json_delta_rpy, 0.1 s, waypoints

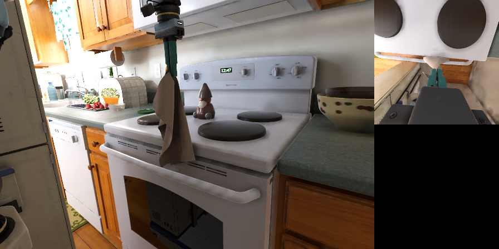R 638 -246 1132, 1 0 -100, 0 -100 0, 3. Camera 196 -659 1118, 75 62 -24, 63 -78 -5

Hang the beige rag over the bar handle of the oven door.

{"arm": {"position": {"x": 14.9, "y": 3.7, "z": -2.6}, "rotation": {"roll": 0.1, "pitch": -0.1, "yaw": 0.1}, "grip": 0.07}}
